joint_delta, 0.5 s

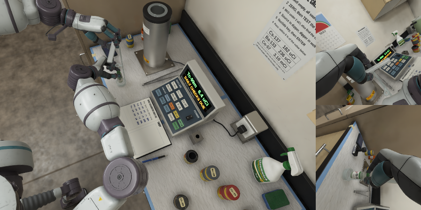R joints 143 -14 -92 87 -132 68 -154, 661 466 113, 70 -13 -70, 26 96 7, 4, tips 22 41 153, 24 75 155, 9 56 79. L joints 49 140 -22 109 -150 -29 -85, 668 471 307, 47 -22 -85, -76 40 -52, 20, tips 21 -36 153, 30 -76 155, 6 -77 154. Torso joints 270. Camera 571 -130 921, 23 38 -90, 91 -41 6

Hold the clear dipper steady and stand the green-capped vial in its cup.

R490497488499483489508496t501515496i502486495m500500500 L498499500500500500500486t500494499i500505498m500501500
